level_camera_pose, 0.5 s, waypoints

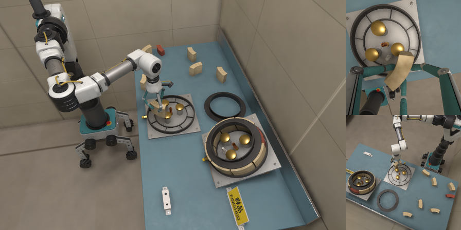R -119 925 791, 0 100 1, -54 1 -84, 36, tips 0 -28 199, 19 11 198, -19 11 198. Base. Camera 1086, -3 78 62, 100 4 0
R470731448500600501446501416036t500500500i500500500m500500500 B500500500

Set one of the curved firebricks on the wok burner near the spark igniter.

R469745440500600500441500420020t500524493i478482490m522481491
